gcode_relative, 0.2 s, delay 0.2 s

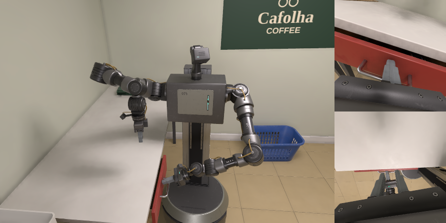R 407 -272 1023, 0 0 -100, -97 -23 0, 26. L 432 -151 746, 19 -91 -38, -98 -21 0, 0. Base. Camera 1407 81 1723, -87 -17 -46, -17 98 -4

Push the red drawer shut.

T2 G91 G1 X0.2 Y-7.5 Z0.0
